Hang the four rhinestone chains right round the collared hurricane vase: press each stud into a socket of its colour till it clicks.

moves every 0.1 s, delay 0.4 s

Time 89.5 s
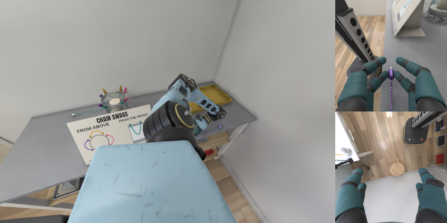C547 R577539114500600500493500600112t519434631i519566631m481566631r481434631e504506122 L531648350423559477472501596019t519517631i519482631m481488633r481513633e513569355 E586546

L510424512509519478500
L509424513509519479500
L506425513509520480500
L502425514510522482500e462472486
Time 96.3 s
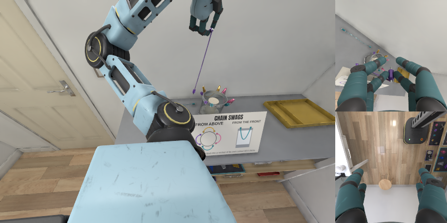C547 R578539114500600500493500600112t519434631i519566631m481566631r481434631e505506122 L535519375535568565564432536019t519517631i519482631m481488633r481513633e456530337 E586546

hold
hold
hold
hold
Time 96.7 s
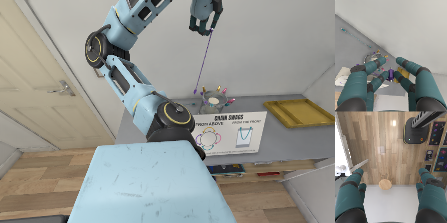C547 R578539114500600500493500600112t519434631i519566631m481566631r481434631e505506122 L535519375535568565564432536019t519517631i519482631m481488633r481513633e457530337 E586546

hold
hold
hold
hold
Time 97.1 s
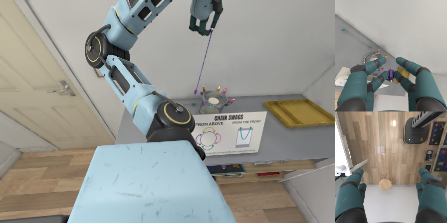C547 R578539114500600500493500600112t519434631i519566631m481566631r481434631e505506122 L535519375535568565564432536019t519517631i519482631m481488633r481513633e457530337 E586546

hold
hold
hold
hold
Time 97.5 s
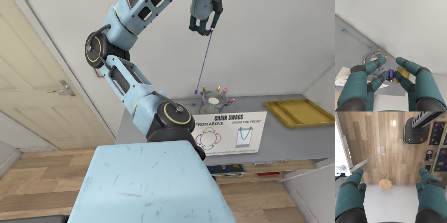C547 R578539114500600500493500600112t519434631i519566631m481566631r481434631e505506122 L535519375535568565564432536019t519517631i519482631m481488633r481513633e457530337 E586546

hold
hold
hold
hold
hold
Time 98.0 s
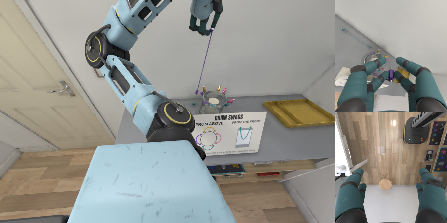C547 R578539114500600500493500600112t519434631i519566631m481566631r481434631e505506122 L535519375535568565564432536019t519517631i519482631m481488633r481513633e457530337 E586546

hold
L499504500499502502500
L499511500498505505500
L498522500497510511500
L498532500496515516500
L497542500494521520500
L497549500493525522500
L497553499491527522500
